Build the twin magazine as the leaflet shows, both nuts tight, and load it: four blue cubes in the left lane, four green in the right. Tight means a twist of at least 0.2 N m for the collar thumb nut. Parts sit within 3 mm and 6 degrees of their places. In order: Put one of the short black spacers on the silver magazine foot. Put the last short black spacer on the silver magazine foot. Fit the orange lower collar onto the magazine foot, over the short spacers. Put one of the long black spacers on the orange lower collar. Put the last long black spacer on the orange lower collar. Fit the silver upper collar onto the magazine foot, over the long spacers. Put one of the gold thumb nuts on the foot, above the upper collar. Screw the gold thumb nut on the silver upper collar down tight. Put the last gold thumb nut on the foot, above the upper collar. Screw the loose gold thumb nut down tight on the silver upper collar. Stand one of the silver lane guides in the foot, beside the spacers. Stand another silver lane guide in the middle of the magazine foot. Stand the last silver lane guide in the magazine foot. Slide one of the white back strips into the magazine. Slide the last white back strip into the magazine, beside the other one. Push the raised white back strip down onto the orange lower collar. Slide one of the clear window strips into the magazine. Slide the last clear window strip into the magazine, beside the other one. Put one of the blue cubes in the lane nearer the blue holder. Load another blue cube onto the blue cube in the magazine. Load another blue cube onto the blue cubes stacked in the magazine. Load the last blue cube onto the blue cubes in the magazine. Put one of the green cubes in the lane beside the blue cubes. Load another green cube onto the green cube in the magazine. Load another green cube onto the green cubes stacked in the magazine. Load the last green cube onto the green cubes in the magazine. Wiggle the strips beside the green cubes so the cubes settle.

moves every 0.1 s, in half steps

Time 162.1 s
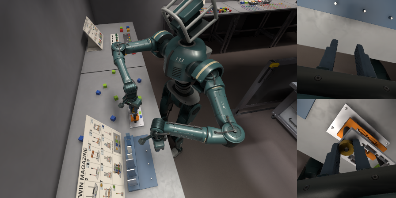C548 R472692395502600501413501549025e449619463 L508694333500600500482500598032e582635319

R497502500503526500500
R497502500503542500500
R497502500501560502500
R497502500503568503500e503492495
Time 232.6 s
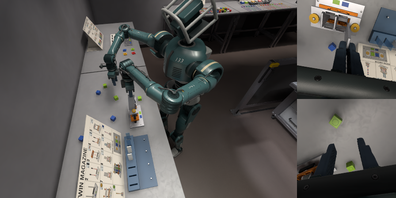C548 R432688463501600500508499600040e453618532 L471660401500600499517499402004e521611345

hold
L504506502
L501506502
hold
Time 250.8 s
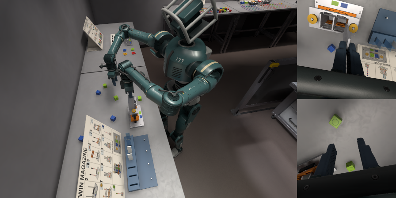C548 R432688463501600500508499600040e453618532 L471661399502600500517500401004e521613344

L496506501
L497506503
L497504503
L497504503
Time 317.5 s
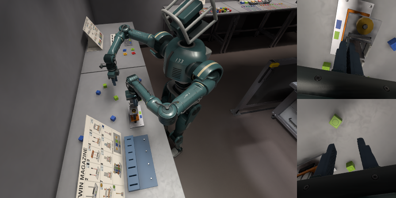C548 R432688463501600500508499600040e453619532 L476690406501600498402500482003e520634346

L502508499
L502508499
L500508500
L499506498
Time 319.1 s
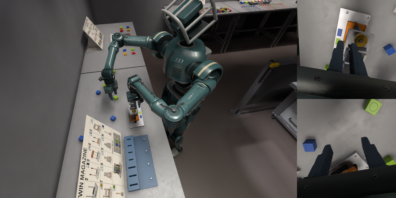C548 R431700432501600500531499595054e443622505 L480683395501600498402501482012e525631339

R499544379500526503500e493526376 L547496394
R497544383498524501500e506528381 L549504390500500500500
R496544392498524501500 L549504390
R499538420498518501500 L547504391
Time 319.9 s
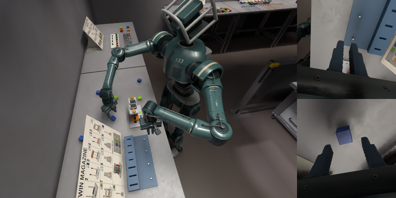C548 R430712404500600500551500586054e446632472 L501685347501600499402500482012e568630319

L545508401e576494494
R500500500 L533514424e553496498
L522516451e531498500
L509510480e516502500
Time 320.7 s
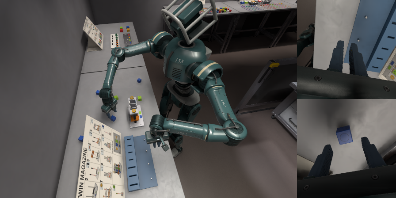C548 R430713404500600500551500586054e446632472 L508688333501600499402501482012e581629318

R493528498
R496538498500498500500
R499542498
R499540498
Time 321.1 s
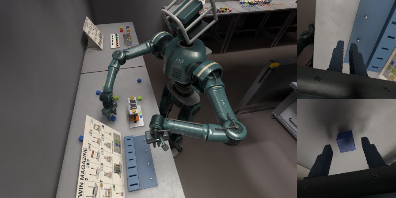C548 R430721403500600500549500587054e447637470 L508688333501600498402501482012e581629318

R500532500
R498518501
hold
hold
hold
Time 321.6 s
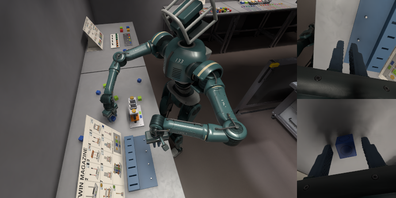C548 R429724403500600500549500587054e448640469 L508688333501600498402500482012e581629318

R500500500500500500471
hold
hold
hold
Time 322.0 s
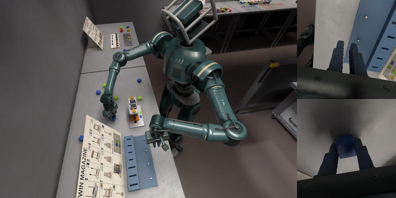C548 R429724403500600500549500587030e448640469 L508688333501600498402501482012e581629318

hold
hold
hold
R500500500500500500494
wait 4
R500478500
R500452500
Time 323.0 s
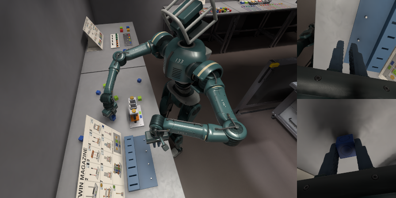C548 R429721403500600500549500587029e447639470 L508688333501600499402501482012e581629318

R504428499500498500500
R510414500500494500500
R521404501500490500500
R533402502502484499500
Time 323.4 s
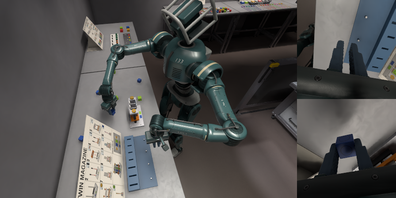C548 R433702403500600499544501590029e445628474 L508688333501600499402501482012e581629318

R548410502502476499500
R564416502500470500500e499446514
R583428504500460500500e502448509
R599442504502452499500
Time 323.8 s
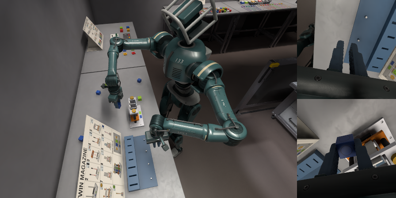C548 R448685404499600499520501598029e445617477 L508688333501600499402501482012e581629318

R612460504502448499500
R611476502499448498500
R586496504499458498500
R555508501500472497500
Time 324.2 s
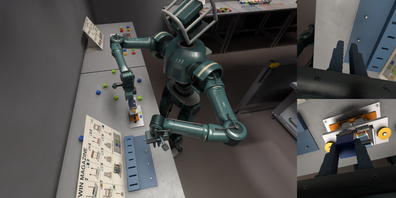C548 R468681405500600499486501599029e446613475 L508688333501600499402500482012e581629318

R528510500502486499500
hold
hold
hold
R498502501
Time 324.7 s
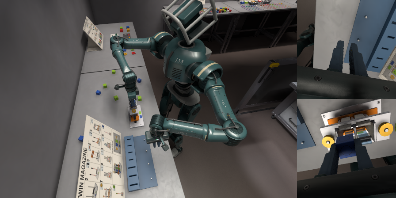C548 R471682405500600500482500598029e446613474 L508688333501600498402501482012e581629318

R498506501
R498510501
R497512503
R498512501
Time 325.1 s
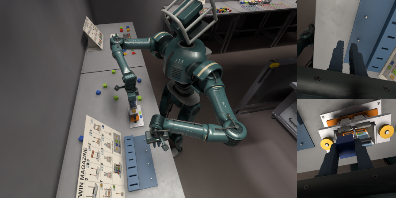C548 R470684405500600500482500598029e446614474 L508688333501600499402501482012e581629318

R500512500
R500512500
R500512500
R500510500
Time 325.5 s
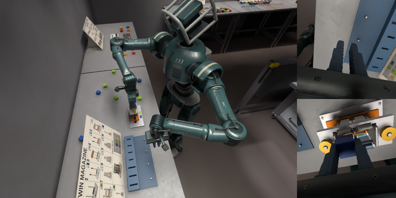C548 R470687405500600500482500598029e446616474 L508688333501600498402501482012e581629318

R500510500
R500508500
hold
hold
hold
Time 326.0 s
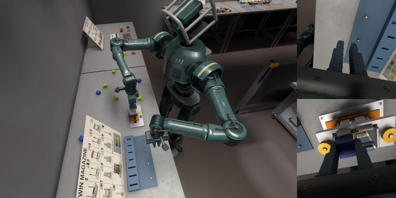C548 R470688405500600500482500598029e446617473 L508688333501600498402501482012e581629318

R500500500500500500525
hold
hold
hold
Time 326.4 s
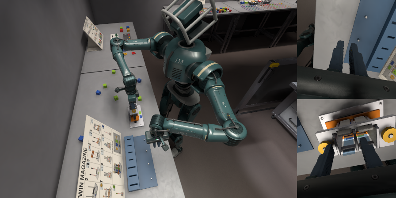C548 R470688405500600500482500598053e446617473 L508688333501600498402501482012e581629318

hold
hold
hold
hold
R500480500500500503500
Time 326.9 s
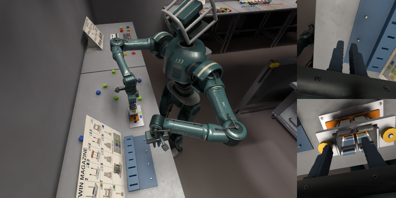C548 R470688405500600500483500598054e446617473 L508688333501600499402501482012e581629318

R501458502498500507500
R507438502494502528500
R513430503491502546500
R514448501493500545500
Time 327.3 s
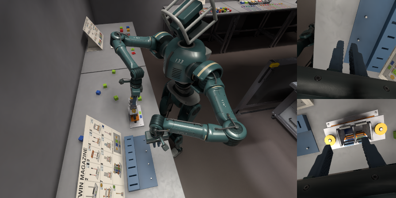C548 R472675405476597495483501599054e448606472 L508688333501600499402501482012e581629318

R508480501495500532500 L500500500
R503496500497500515500
R500500500
hold
hold
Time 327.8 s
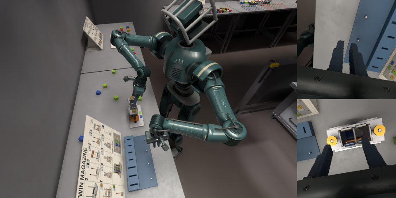C548 R473674406467594494483501599054e451602468 L508688333501600498402501482012e581629318

R485508513502502499500
R465516529502506496500
R439524548501510494500e477512563
R420532561501512492500e475516583
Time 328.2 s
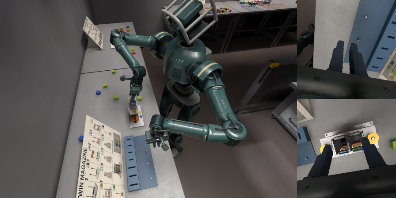C548 R465677411469595496487500599054e448603476 L508688333501600499402500482012e581629318

R411538571502514490500
R408540574501514489500
R405538573501516489500
R406538572500516490500
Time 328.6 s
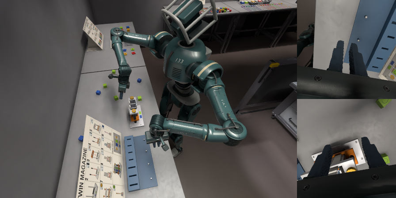C548 R446685427477597499498500600054e444610497 L508688333501600499402500482012e581629318

R408538571501514492500
R405538573501514492500e506522567
R406536572500516490500e508520553
R408538571500516490500e507522543
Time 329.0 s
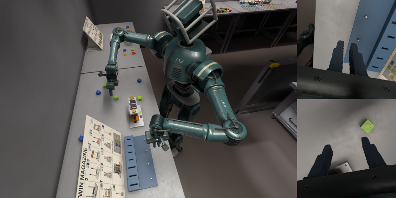C548 R426693442484599501509500600054e445616512 L508688333501600499402500482012e581629318

R406540572500516490500
R406538572500514490500
R408536571498514491500
R408536571498516491500
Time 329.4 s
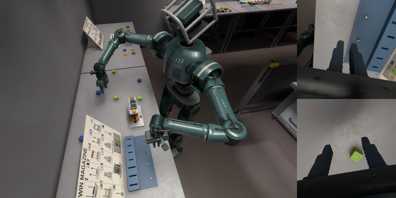C548 R406702458493600502520500598054e446622517 L508688333501600498402500482012e581629318

R410538569498516491500
R417540563498514491500
R442536546499510496500
R463530528500506497500
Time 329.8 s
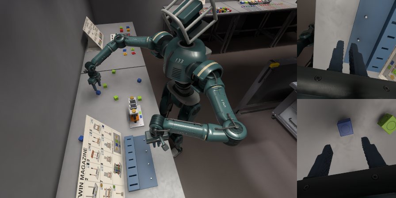C548 R389710471499600500530500595054e445629514 L508688333501600498402501482012e581629318

R483518511
R496506501
hold
hold
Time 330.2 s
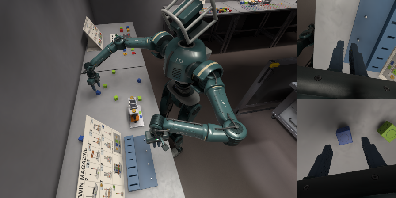C548 R387712473500600500531500595054e444631512 L508688333501600498402500482012e581629318

hold
R497514497500498500500
R496528495497496500500
R498540494497496500500
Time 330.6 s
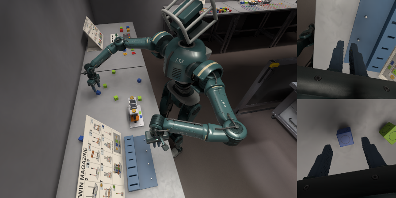C548 R386715472500600500530500595054e444632510 L508688333501600499402501482012e581629318

R497544497500498500500
R499540498
R500532500
R500518500
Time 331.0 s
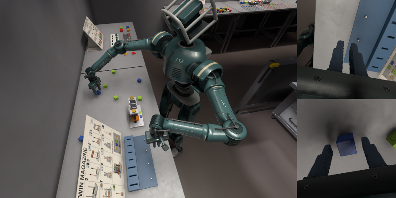C548 R386723472500600500529500596054e444638507 L508688333501600499402501482012e581629318

hold
hold
hold
R500500500500500500470
hold
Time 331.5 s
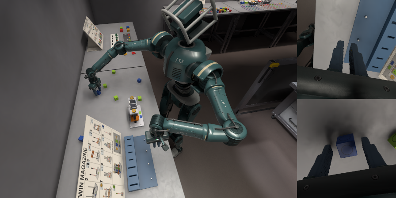C548 R386724472500600500529500596053e444638506 L508688333501600499402501482012e581629318

hold
hold
hold
hold
